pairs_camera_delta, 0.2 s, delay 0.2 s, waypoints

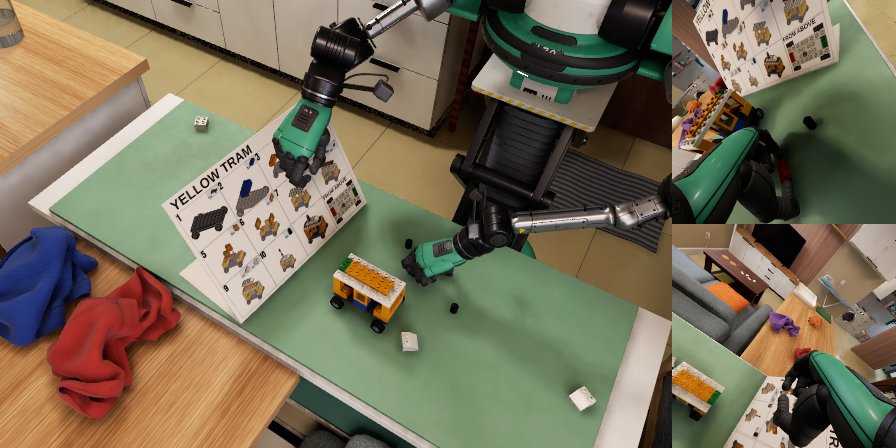R -46 -80 954, 0 61 79, -55 66 -51, 0, tips 18 36 106, 19 58 108, 7 43 74, -10 40 66, -22 39 59. L 199 111 1200, -1 62 79, 100 2 0, 18, tips 17 -23 106, 17 -70 107, 6 -43 74, -10 -40 66, -21 -39 60. Base. Camera 1017, 0 -62 -78

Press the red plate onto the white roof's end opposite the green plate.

R: position x=+0 y=+0 z=+0 rotation rx=-0.1 ry=-0.6 rz=+0.3 grip=+1 thumb thumb_x=+0 thumb_y=+0 thumb_z=+0 index index_x=+0 index_y=+0 index_z=+0 middle middle_x=+0 middle_y=+1 middle_z=-1 ring ring_x=+0 ring_y=+0 ring_z=+0 little little_x=+0 little_y=+0 little_z=+0 | L: position x=+1 y=-3 z=-4 rotation rx=-0.5 ry=+0.3 rz=+0.7 grip=-4 thumb thumb_x=+0 thumb_y=-4 thumb_z=-1 index index_x=+1 index_y=+7 index_z=-2 middle middle_x=+0 middle_y=+0 middle_z=-2 ring ring_x=+0 ring_y=+0 ring_z=-2 little little_x=+1 little_y=+0 little_z=-2 | base forward=+1 left=+0 turn_left=+0.0
